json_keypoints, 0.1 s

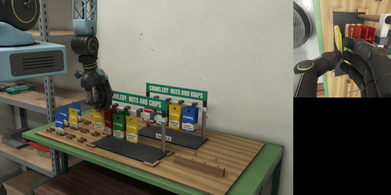R 455 205 224, 24 6 -97, 94 25 24, 0, tips 0 -12 176, 30 7 177, 0 9 179, -30 6 177. Camera -186 -925 614, 60 75 -26, 78 -62 0
{"arm": {"points": [426.6, 196.9, 340.4, 445.6, 202.1, 221.6, 464.3, 207.1, 226.5], "thumb": [0.0, -12.0, 175.7], "index": [30.3, 7.5, 177.3], "middle": [0.0, 9.1, 178.6], "ring": [-30.3, 6.3, 177.5]}}

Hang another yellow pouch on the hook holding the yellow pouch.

{"arm": {"points": [436.9, 145.7, 329.0, 458.4, 150.6, 210.7, 477.1, 155.4, 215.9], "thumb": [0.0, -7.9, 174.1], "index": [30.3, 6.5, 176.9], "middle": [0.0, 4.1, 176.8], "ring": [-30.3, 7.1, 177.5]}}
